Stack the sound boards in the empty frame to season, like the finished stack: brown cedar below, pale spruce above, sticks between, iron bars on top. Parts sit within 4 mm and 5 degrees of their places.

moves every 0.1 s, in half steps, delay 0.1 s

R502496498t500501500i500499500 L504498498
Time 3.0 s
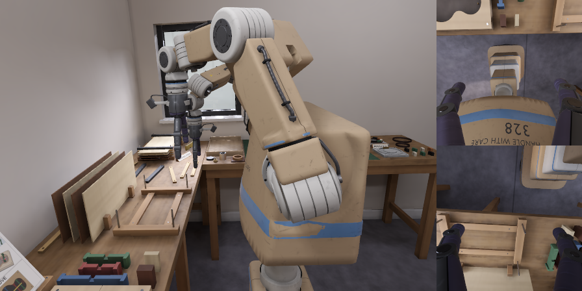C516 R475592522500600500499500400126t500426646i500574647e519505550 L474553439500600500501500600126t500575646i500426647e515486385

R501498508500496502500t500512500i500488500
R496500526498490504500
R488502549498480506500t500510499i500490499
R481502570497474508500t500507499i500490499e526518520
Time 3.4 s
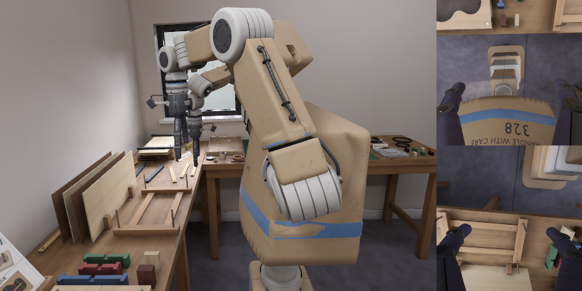C516 R474592526498600499504499400109t500437646i500562647e521506552 L474553439500600500501500600126t500575646i500426647e515486385

R480502582497470508500t500506500i500489500e527516518
R479502586497468510500t500505500i500488500e526520520 L502498496
R479504588499466510500t500506500i500488500
R477504590499466512500t500507500i500488500
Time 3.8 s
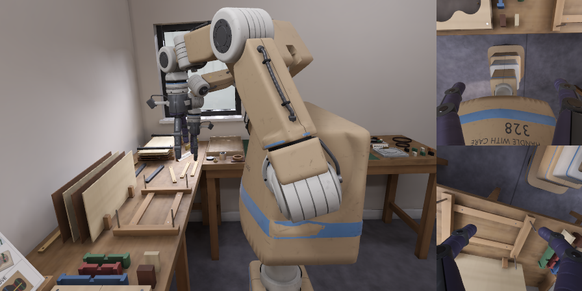C516 R469594543493600494525496403088t500445646i500549647e526511556 L474553439500600500501500600126t500575646i500426647e515486385

R479504588499468512500t500508500i500488500
R479504588499466512500t500508500i500488500
R477502588499466510500t500508500i500488500
R477502588499468510500t500508500i500488500
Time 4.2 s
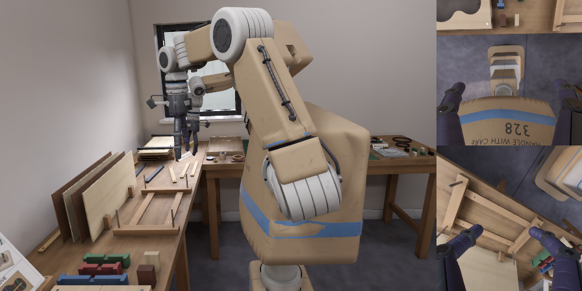C516 R464595561487599489548496413064t500455646i500535647e527514559 L474553439500600500501500600126t500575646i500426647e515486385

R477502586499468510500t500509500i500488500
R479504586497468512500t500512500i500488500
R482502574499472510500t500512500i500490500
R486500555501478508500t500512500i500495500
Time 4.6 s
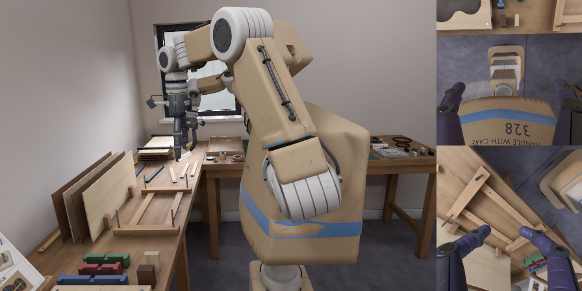C516 R459597579484597482567498426037t500467646i500521647e518516557 L474553439500600500501500600126t500575646i500426647e515486385

R492496531500486506500t500512500i500496500
R499496510t500506500i500498500
Rt500506498i500487496
Rt500505500i500499500
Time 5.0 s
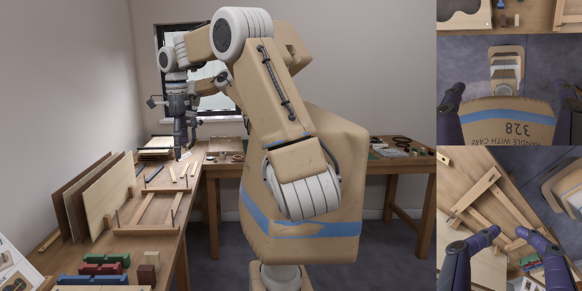C516 R457597586482597481573500432020t500479646i500516647e512518556 L474553439500600500501500600126t500575646i500426647e515486384

Rt500508498i500490496
Rt500515494i500482491
R504496496t500499501i500505502
R506494494
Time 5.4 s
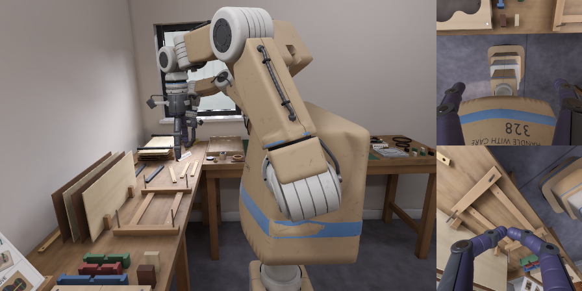C516 R457597586482597481573500431000t500490643i500503642e512518556 L474553439500600500501500600126t500575646i500426647e515486384

hold
Rt500498501
R504496496i500502500
hold
hold
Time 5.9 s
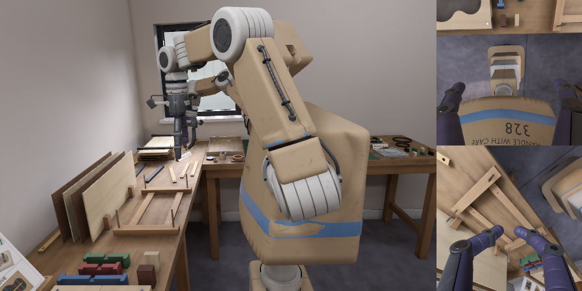C516 R457596585482597481573500431015t500484646i500515647e512518556 L474553439500600500501500600126t500575646i500426647e515486384

B500496505
B501489516
B503479528
B505471540
L500498502 B506462551
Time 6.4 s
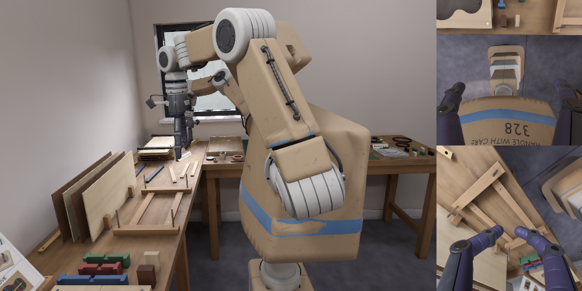C516 R451596585483597481576500434015t500484646i500515647e506518559 L474553440500600500497500600126t500575646i500426647e516486388

B508456560
B509450569
B510446576
B511443580
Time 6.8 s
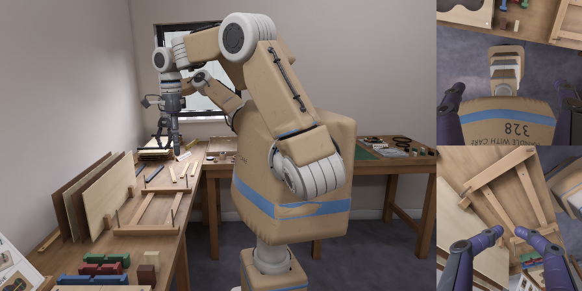C516 R422597586486597478585500448015t500484646i500515647e481518568 L469553446500600500481500598126t500575646i500426647e519486401

B511442580
B512440582
B511442580
B510446574
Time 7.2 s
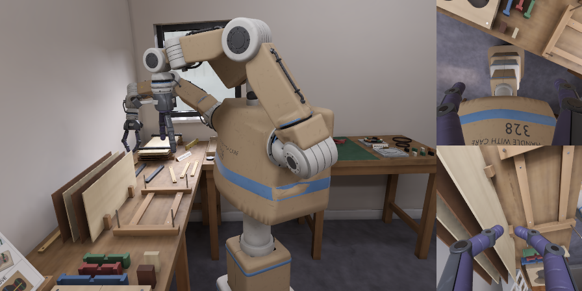C516 R383596577492597475595500469015t500484646i500515647e445518573 L460553452500600500458500591126t500575646i500426647e520486420

B509451568
B508457560
B507462553
B505470541
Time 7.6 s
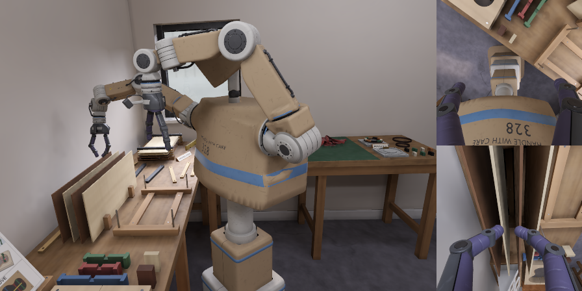C516 R351596562497597474599500489015t500484646i500515647e413518571 L453553455500600500441500581126t500575646i500426647e518486435

B503479529
B501488517
hold
hold
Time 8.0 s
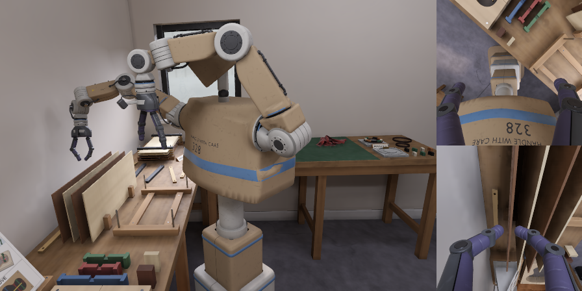C516 R338597553500597474600500498015t500484646i500515647e399517568 L448553457500600500434500575126t500575646i500426647e516485443

hold
hold
hold
hold
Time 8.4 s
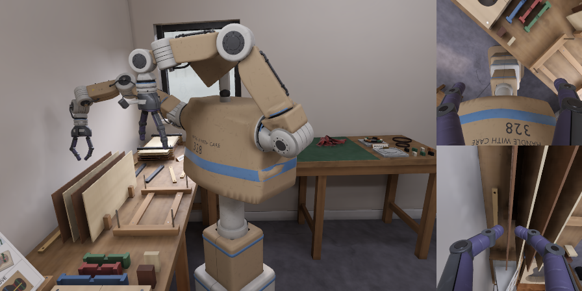C516 R338596553499597474600500498015t500484646i500515647e399518568 L449553456500600500434500575126t500575646i500426647e516486443

hold
hold
R508510505
R511528511500502500500
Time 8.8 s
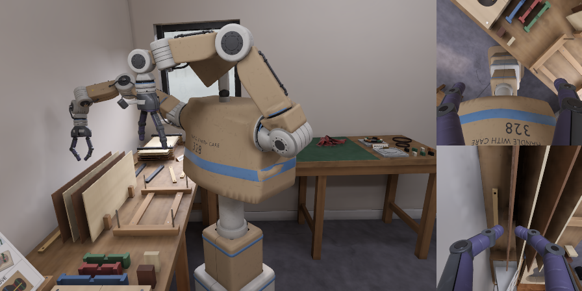C516 R338596553499597474600500498015t500484646i500515647e399518568 L449553456500600500434500575126t500575646i500426647e516486443

R511546515
R511552515500502500500t500501500i500499500
R509548511
R506536504
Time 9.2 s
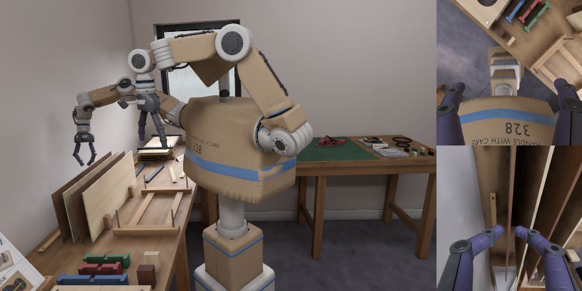C516 R339605556500597474600500497015t500484646i500515647e398522572 L449553456500600500434500575126t500575646i500426647e516486443

R506524500
R506516498
R504506500 L504498500
hold
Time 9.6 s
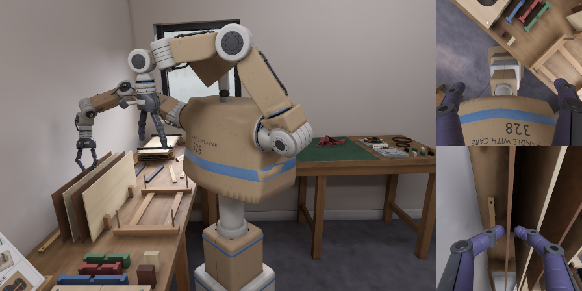C516 R340612556500597474600500497013t500485646i500514647e398526573 L449553456500600500434500575126t500575646i500426647e516486443

hold
Rt500505500i500495500
R506496500
Rt500505500i500495500
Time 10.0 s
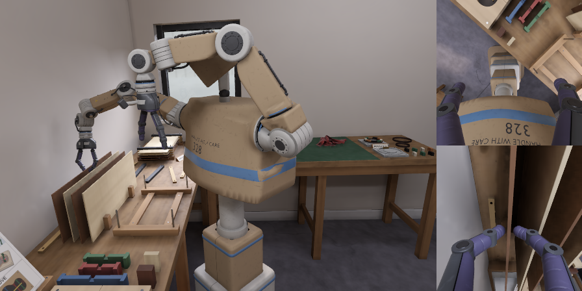C516 R339612557499597474600500497008t500487646i500512647e397526573 L449553456500600500434500575126t500575646i500426647e516486443

Rt500505500i500495500
Rt500505500i500495500
Rt500505497i500492496
Rt500514492i500477487
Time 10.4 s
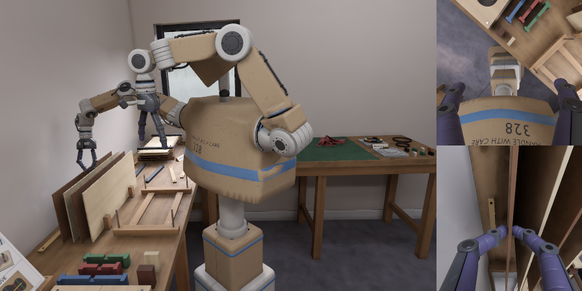C516 R340612557499597474600500497002t500491647i500509648e398526574 L449553456500600500434500575126t500575646i500426647e516486443

Rt500523485i500465476
Rt500525484i500464474
R506490500t500525485i500464475
R506484500
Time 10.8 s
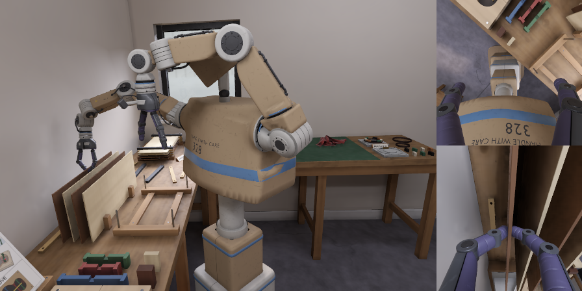C516 R339613557499597474600500497000t500493645i500508646e398526573 L449553456500600500434500575126t500575646i500426647e516486443

R504474500
R504462500
R504444500
R506430500
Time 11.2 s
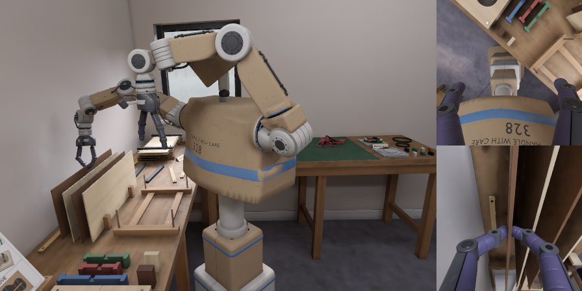C516 R340607557499597474600500497000t500493645i500508646e398524573 L449553456500600500434500575126t500575646i500426647e516486443

R506414500
R504400500
R504392498
R506390498
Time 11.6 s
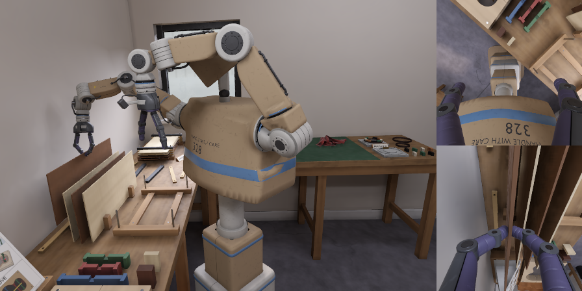C516 R339590557499597474600500497000t500493645i500508646e401515570 L449553456500600500434500575126t500575646i500426647e516486443

R506392500
R506394500500500500500
R504394500
R506402500
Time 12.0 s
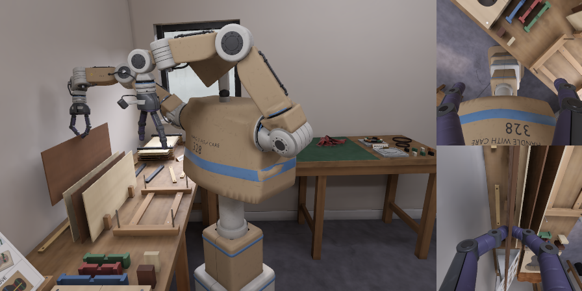C516 R340568557499597474600500496000t500493645i500508646e403507561 L449553456500600500434500575126t500575646i500426647e516486443

R506422500e487506465
R506444500
R506470498
hold
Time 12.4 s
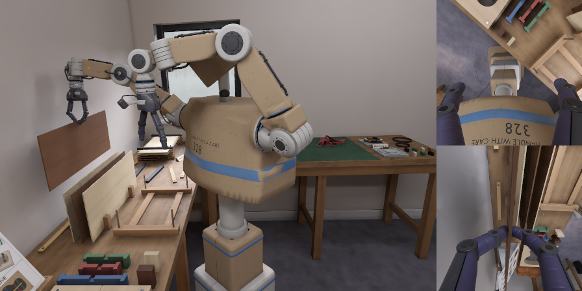C516 R339553557499597474600500496000t500493645i500508646e402505554 L449553456500600500434500575126t500575646i500426647e516486443

R506496500
hold
hold
hold
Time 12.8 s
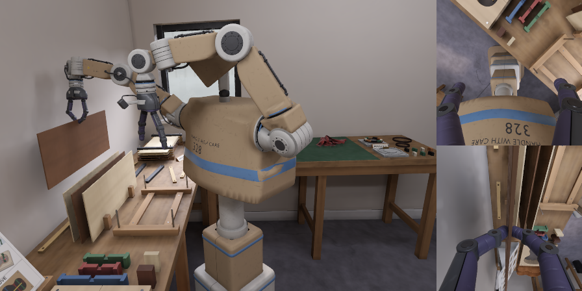C516 R339553557499597474600500497000t500493645i500508646e402505553 L449553456500600500434500575126t500575646i500426647e516486443

hold
hold
B500502497
B501507488
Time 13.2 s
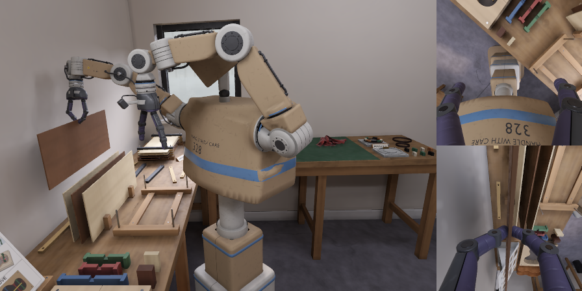C516 R339553557499597474600500497000t500493645i500508646e402505553 L449553456500600500434500575126t500575646i500426647e516486443

B501516474
B502524461
B503532448
B504539438
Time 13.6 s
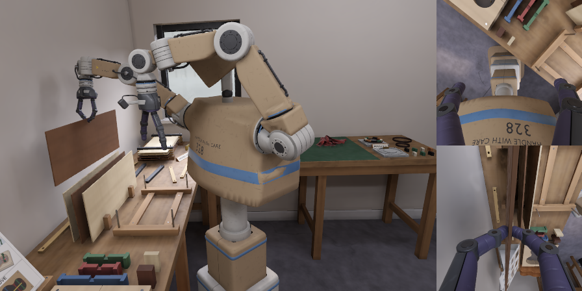C516 R350553565497597474599500488000t500493645i500508646e410505556 L450553456500600500440500580126t500575646i500426647e516486438

B505543430
B506546425
B506549421
B506550420
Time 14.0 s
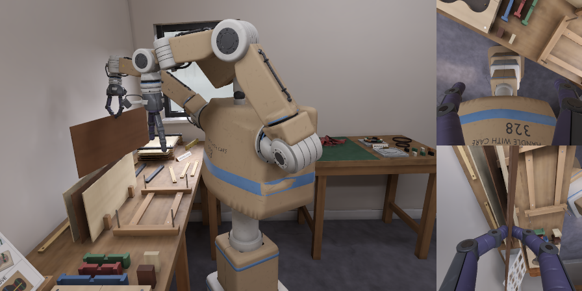C516 R378553580492597475595500468000t500493645i500508646e433505559 L454553453500600500458500591126t500575646i500426647e515486423

R508494495 B506546425
B506544429
B505540436
B503533447
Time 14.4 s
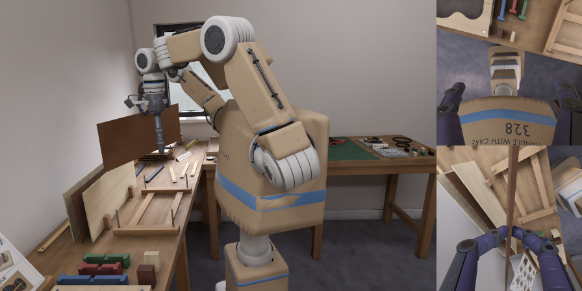C516 R410553590487597478586500449000t500493645i500508646e460506558 L457553449500600500478500598126t500575646i500426647e509486407

B502525459
B501517472
B501509485
hold
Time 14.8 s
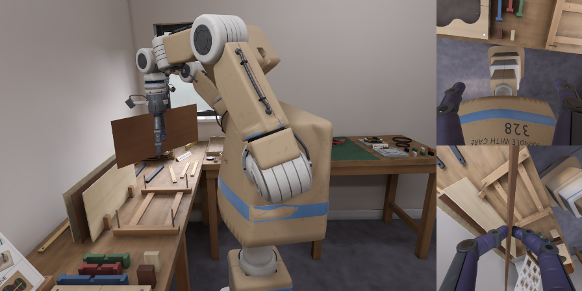C516 R426553592484597479580500440000t500493645i500508646e474506555 L458553448500600500489500599126t500575646i500426647e505486399

hold
hold
hold
hold
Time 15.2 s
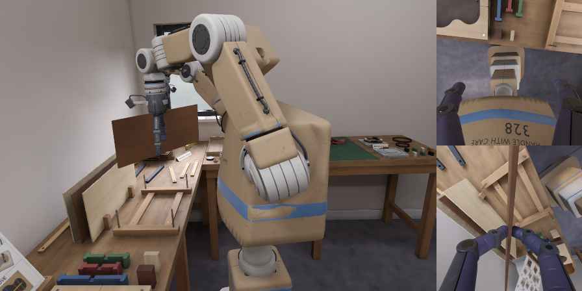C516 R426554593484597479580500439000t500493645i500508646e475506554 L457553448500600500489500599126t500575646i500426647e505486399

hold
hold
hold
R503510482503494510500
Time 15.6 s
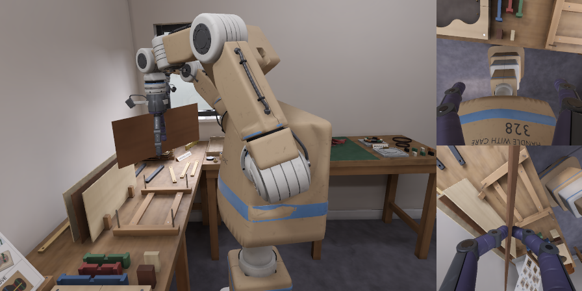C516 R426553593484597479580500440000t500493645i500508646e475505554 L458553448500600500489500599126t500575646i500426647e505486398

R505526465506488520500
R510536449510482523500
R512538445510478525500
R508540445512476527500
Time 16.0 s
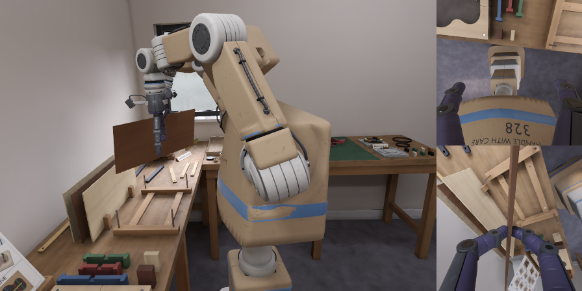C516 R426560586474595481584513447000t500493645i500508646e488500558 L458553448500600500489500599126t500575646i500426647e505486398

R502542446512476531500
R500542446512478529500
R502544444510478529500
R504542444510476529500
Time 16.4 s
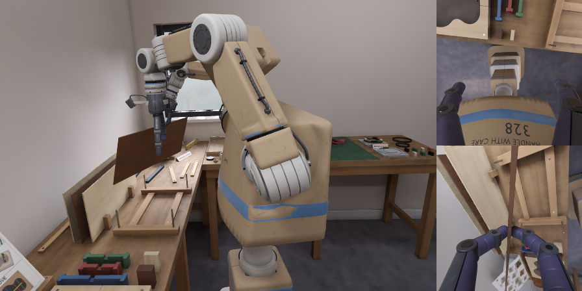C516 R426569575458589484586535464000t500493645i500508646e509510573 L458553448500600500489500599126t500575646i500426647e505486398

R504542444510476531500
R504544448510478531500
R504550448510478531500
R508556449510478531500
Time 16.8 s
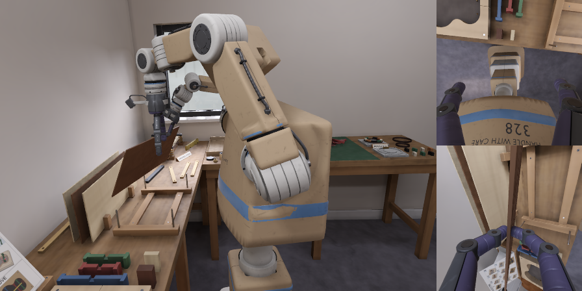C516 R426579564442579482581555481000t500492645i500507646e520527581 L458553448500600500489500599126t500575646i500426647e505486398

R512562453510480531500
R515572463507484534500
R520582470507488536500
R525584482505494534500
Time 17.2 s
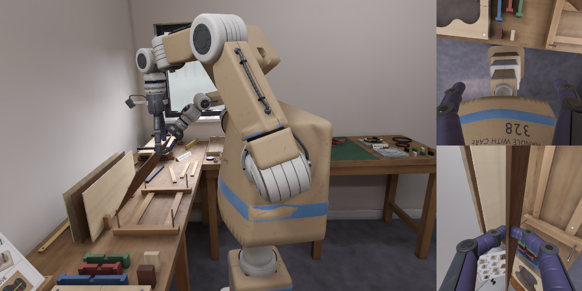C516 R427594555428566477568573495000t500492646i500507645e530532581 L458553448500600500489500599126t500575646i500426647e505486398

R525586490502496530500
R528588498502498528500
R528590500502500528500
R532584501502502524500
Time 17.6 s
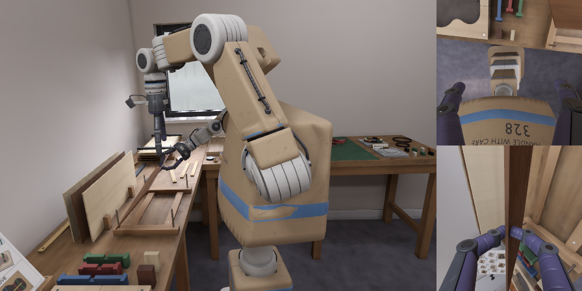C516 R431612553417550476552585498000t500492646i500507645e531539582 L458553448500600500489500599126t500575646i500426647e504486398

R534576501501502518500e429546514
R538564501503502512500e420538508
R538554499e424538504
R536556497e426548498
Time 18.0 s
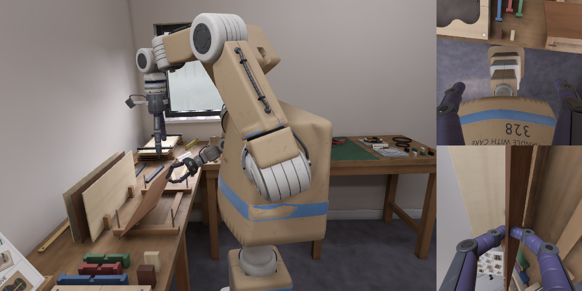C516 R438628553412541477543590499000t500492646i500507645e519548585 L458553448500600500489500599126t500575646i500426647e504486398

R532562498e429560489
R524564496e443568486
R518566497e458576481
R514564497e474572480
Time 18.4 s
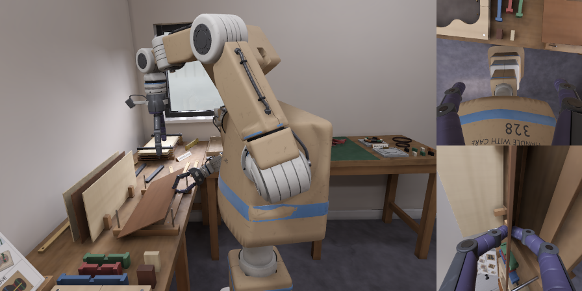C516 R444642553412541477542591499000t500493645i500507646e505560583 L458553448500600500489500599126t500575646i500426647e505486398

R512560497500500500500e490564481
R508552497e499554482
R506542500e503542486
R504522500t500523486i500462473
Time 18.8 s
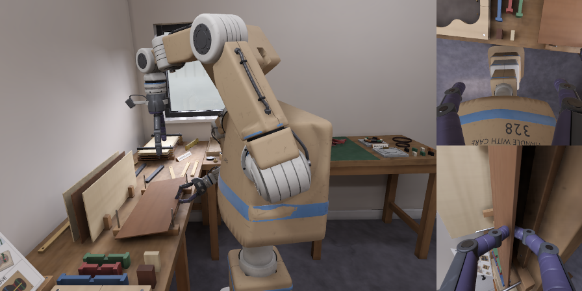C516 R445654553411540477542591499000t500494644i500509647e502574579 L458553448500600500489500599126t500575646i500426647e505486398

hold
R502496498
hold
R502498498t500522487
R500504500500502500500
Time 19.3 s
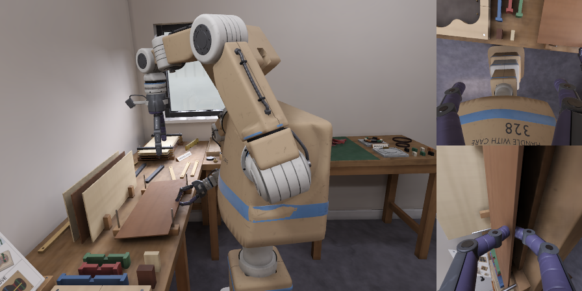C516 R445656553411541477542591499000t500494644i500509647e502577578 L458553448500600500489500599126t500575646i500426647e505486398

R498510502t500517491i500470481
Rt500506497i500489495
R500496500t500499500i500501500e508496503
R502492500t500497500i500502500e512492505
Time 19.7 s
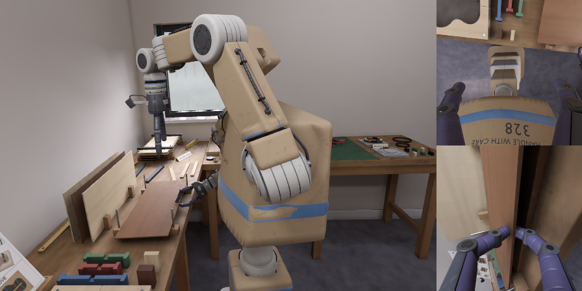C516 R445658553411540478542591498000t500494644i500510647e502579577 L458553448500600500489500599126t500575646i500426647e505486398

R508492499t500495500i500503499e508494503
R514496497e508500501
R518502497t500498500e510506499
R520504496e512510497
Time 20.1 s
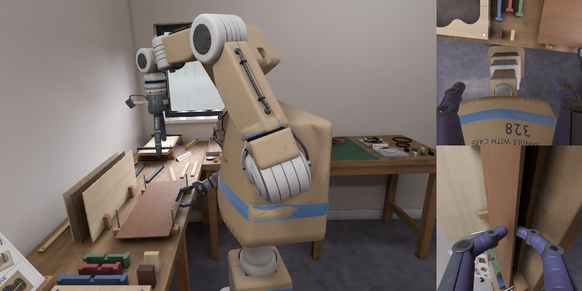C516 R446658553411541478542591498010t500489644i500515647e504578578 L458553448500600500489500599126t500575646i500426647e505486398

R520504496e512510497
R520500498i500498499e512506499
R518496499e510502501
R510490499t500498501i500499500e506496504
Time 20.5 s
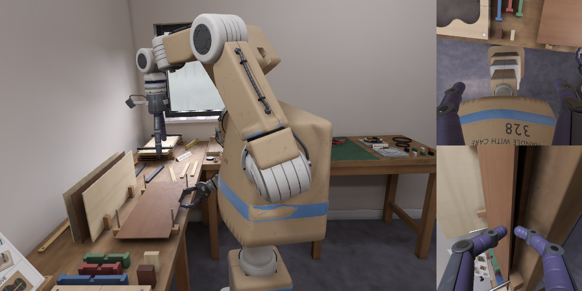C516 R450659553411541478542591498009t500489644i500514646e507579578 L458553448500600500489500599126t500575646i500426647e504486398

R502488498t500497501i500500501e502492504
R492490499t500497501e502490504
R488492499t500498501e498494502
hold
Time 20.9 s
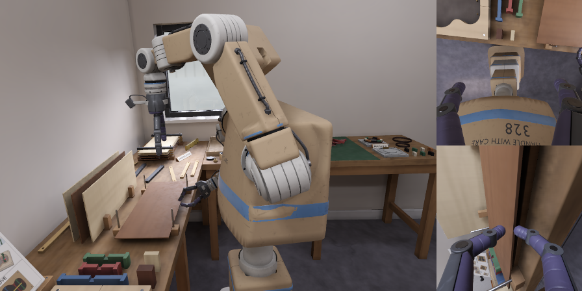C516 R449658553411541478542591498012t500486645i500514647e508578578 L458553448500600500489500599126t500575646i500426647e504486399

R502494498i500500499
R520486496
R540476499500502498500t500499500e519484509
R563466511500504494500i500501500e529466516
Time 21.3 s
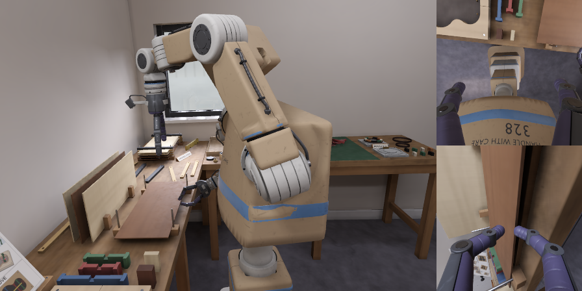C516 R451656553411541478542591498013t500485646i500514646e508577579 L458553448500600500489500599126t500575646i500426647e504486399

R578462524501508488500t500498500i500502500e532448520
R576464544502514480500e516438519
R569468561502518474500t500498500i500502500
R562470573502520470500
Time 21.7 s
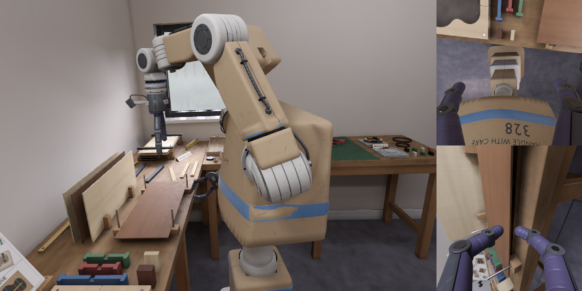C516 R466650561415551485552585495016t500483646i500516646e513567582 L458553448500600500489500599126t500575646i500426647e504486399

R562474573502520470500t500498500i500502500
R564474571502520470500
R564474569502520470500t500498500i500502500
R564472573501522468500i500502500
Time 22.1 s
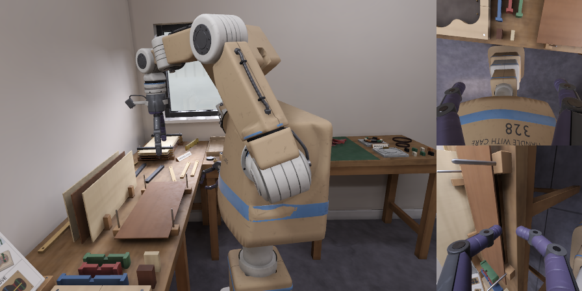C516 R480645578429571499570570486021t500481646i500518646e509548584 L458553448500600500489500599126t500575646i500426647e504486399

R562474571501522468500t500498500i500503500
R562474573503520468500i500502500
R562474571504520470500t500498500i500502500
R562474571502520470500
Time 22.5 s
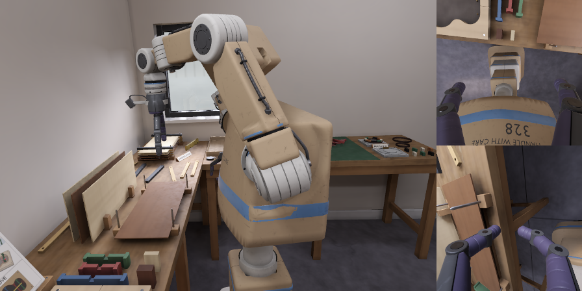C516 R492641592445583508580555477025t500479646i500520647e506537583 L458553448500600500489500599126t500575646i500426647e504486399

R562474571501520468500t500498500i500502500
R560474572503520468500
R560474572503522468500t500498500i500502500
R562474573503522468500i500502500
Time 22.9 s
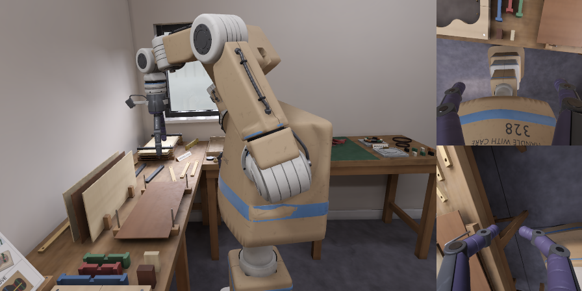C516 R506636610469594516587534464029t500477646i500522647e500527580 L458553448500600500489500599126t500575646i500426647e504486398

R562474573501520468500t500498500i500502500
R562476571501520468500i500502500
R562476573503520468500t500498500i500502500
R560476572503520468500
